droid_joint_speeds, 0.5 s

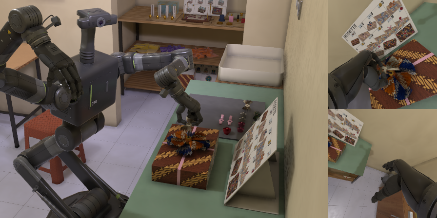R joints 19 125 28 74 120 -96 1, 353 -485 481, 0 0 -100, 100 0 0, 96, tips 15 -12 123, 21 106 124, 4 106 125, -13 107 122, -28 104 102. L joints 109 14 -86 93 64 -98 90, 544 0 174, 0 0 -100, -97 -25 0, 10, tips 17 -29 107, 18 -64 108, 7 -45 62, -10 -43 56, -22 -41 51. Torso joints 199. Base. Camera 1149 -1321 977, -43 78 -45, 87 49 1

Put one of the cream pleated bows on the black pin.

[0.00, 0.00, 0.00, 0.00, 0.00, 0.00, 0.00, 0.00, 0.000, 0.000, 0.000, 0.000, 0.000, 0.000, 0.000, 0.000, 0.000, 0.000, 0.000, 0.000, 0.000, 0.000, 0.000, -0.04, 0.00, -0.03, 0.01, -0.04, 0.01, 0.05, 1.00, 0.000, 0.003, 0.001, -0.002, -0.002, -0.001, 0.000, 0.000, 0.000, 0.000, 0.000, 0.002, 0.000, 0.000, 0.000, 0.000, 0.000, 0.000, 0.000]
